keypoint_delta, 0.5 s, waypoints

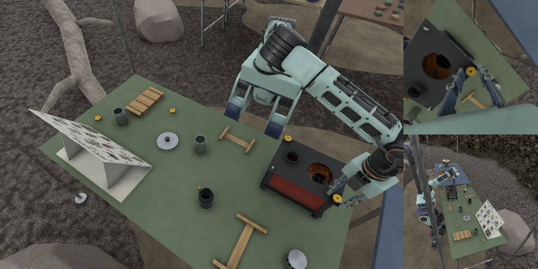R 434 677 263, 0 100 0, 45 0 -89, 37. Base. Camera 866, 0 80 60, 100 0 0

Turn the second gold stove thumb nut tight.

R499499499469501455532500547 B500500500
